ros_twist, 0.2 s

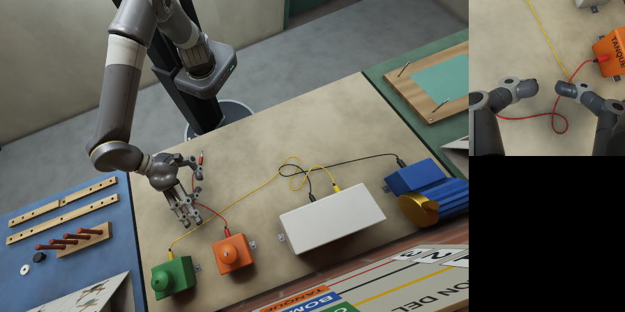R 405 -471 123, 58 21 -79, 50 -85 14, 21, tips 0 -23 158, 30 125 157, 0 21 160, -30 124 157. Base. Camera 686 -518 761, -33 26 -91, 85 50 -16

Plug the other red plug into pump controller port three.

twist: {linear: {x: -0.043, y: 0.023, z: -0.001}, angular: {x: 0.01, y: 0.00, z: 0.73}}
gripper: {position: 0.021}
thumb: {thumb_x: 0.000, thumb_y: 0.000, thumb_z: 0.000}
index: {index_x: 0.000, index_y: 0.000, index_z: 0.000}
middle: {middle_x: 0.000, middle_y: 0.000, middle_z: 0.000}
ring: {ring_x: 0.000, ring_y: 0.000, ring_z: 0.000}
cmd_vel: {linear: {x: 0.000, y: 0.000}, angular: {z: 0.00}}
